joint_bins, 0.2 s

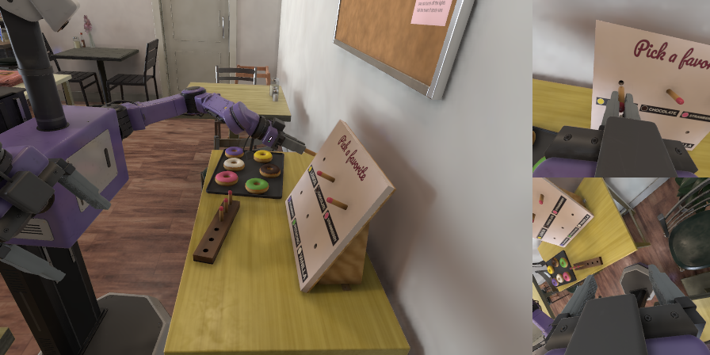R joints 153 93 83 112 1 -149 111, 339 -394 372, 36 32 -88, -20 -89 -40, 94. L joints 98 46 92 104 -119 -83 97, 674 181 262, 90 9 -42, 10 -100 0, 12. Torso joints 622. Camera 594 -702 658, -2 87 -50, 100 5 5

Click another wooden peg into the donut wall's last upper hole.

128 128 128 128 128 128 128 255 127 126 127 123 125 132 126 1 128
